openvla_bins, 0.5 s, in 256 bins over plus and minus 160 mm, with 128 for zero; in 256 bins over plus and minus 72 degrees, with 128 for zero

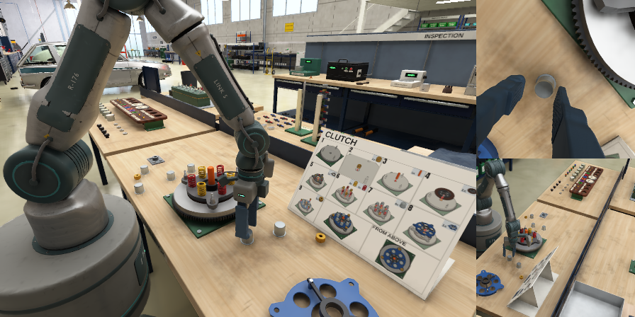R 32 177 680, 1 91 42, 40 -39 83, 45. Base. Camera 494, -1 -91 -42

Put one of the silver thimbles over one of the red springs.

128 145 134 128 128 128 128 128 128 128
